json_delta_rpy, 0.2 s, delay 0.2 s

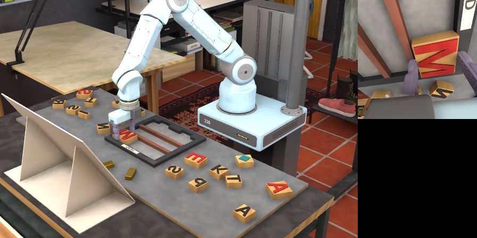R 561 -68 47, -1 0 -100, 100 0 -1, 57. Base. Camera 1501 1130 855, -62 -64 -45, -71 70 -1

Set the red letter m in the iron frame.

{"arm": {"position": {"x": -0.6, "y": 0.0, "z": -0.3}, "rotation": {"roll": 0.1, "pitch": -0.1, "yaw": 0.0}, "grip": 0.66}}
